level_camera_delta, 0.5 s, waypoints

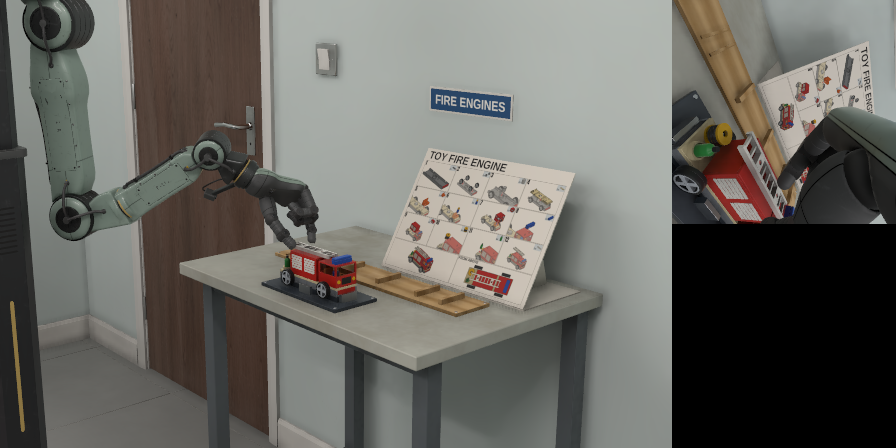R -75 524 2001, 42 79 -44, 77 -6 63, 19, tips 20 28 148, 20 80 150, 8 53 89, -14 48 80. Base. Camera 648, 0 24 97, 100 0 0

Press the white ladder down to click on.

R500484500500500500507t500495500i499509500m500500500r500500499 B500500500
